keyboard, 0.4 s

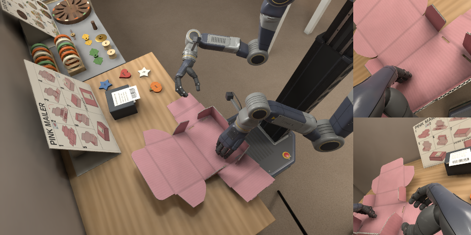R 29 734 535, 41 46 -79, -89 2 -46, 42, tips 15 18 124, 21 76 125, 4 75 125, -12 76 122, -27 78 110. L 176 798 329, 24 96 15, 79 -29 54, 96, tips 15 8 123, 21 -105 124, 4 -107 125, -12 -107 121, -28 -104 102. Base. Camera 832, -4 87 48, 100 5 0

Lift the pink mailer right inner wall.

R> d10 r2 w18 k3 q5 j15
